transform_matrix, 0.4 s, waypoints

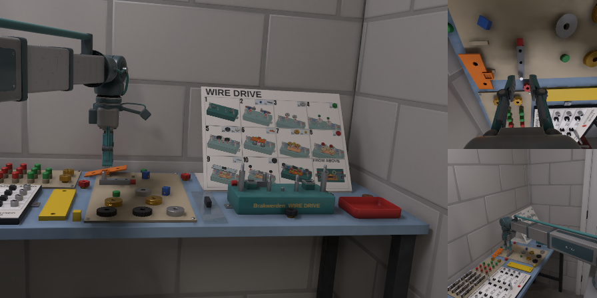R 767 -250 68, -1 0 -100, -100 -1 1, 27. Base. Camera -416 -306 331, 96 -20 -19, -19 -98 6
matrix: 0.005 -1.000 -0.005 0.767 -1.000 -0.005 0.000 -0.250 0.000 0.005 -1.000 0.068; gripper: 0.027
base: 0.000 0.000 0.000

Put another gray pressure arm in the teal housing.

matrix: -0.003 -1.000 0.000 0.768 -1.000 0.003 -0.005 -0.250 0.005 0.000 -1.000 0.017
